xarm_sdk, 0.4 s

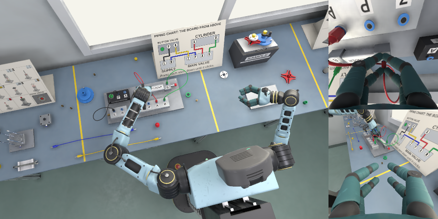R 398 -238 211, 40 79 -46, 89 -45 0, 18, tips 19 -17 131, 19 17 132, -19 17 131, -19 -17 131. L 589 251 79, 44 -7 -89, 17 98 0, 0, tips 19 4 132, 19 -7 133, -19 -5 131, -19 10 132. Base. Camera 112 247 1302, 27 -7 -96, -22 -98 0
right.set_servo_cartesian([398.2, -237.9, 211.0, -179.6, -62.8, 62.9])
right.set_gripper_position(136)
right.move_thumb(18.6, -17.2, 131.2)
right.move_index(18.6, 16.9, 131.5)
right.move_middle(-18.6, 17.3, 131.2)
right.move_ring(-18.6, -17.4, 131.0)
left.set_servo_cartesian([588.6, 251.0, 79.3, 179.8, 26.7, 169.9])
left.set_gripper_position(0)
left.move_thumb(18.6, 4.1, 131.9)
left.move_index(18.6, -7.3, 132.7)
left.move_middle(-18.6, -5.0, 131.3)
left.move_ring(-18.6, 9.8, 131.8)
base.move(0.0, 0.0, 0.0)

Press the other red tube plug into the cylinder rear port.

right.set_servo_cartesian([399.9, -237.5, 210.5, -179.5, -62.7, 62.8])
right.set_gripper_position(138)
right.move_thumb(18.6, -17.4, 131.2)
right.move_index(18.6, 17.0, 131.5)
right.move_middle(-18.6, 17.2, 131.2)
right.move_ring(-18.6, -18.4, 130.9)
left.set_servo_cartesian([570.6, 254.0, 104.6, 179.9, 26.6, 169.9])
left.set_gripper_position(137)
left.move_thumb(18.6, 16.8, 130.9)
left.move_index(18.6, -17.3, 130.9)
left.move_middle(-18.6, -17.2, 130.7)
left.move_ring(-18.6, 17.6, 131.0)
base.move(0.1, 0.0, 0.0)
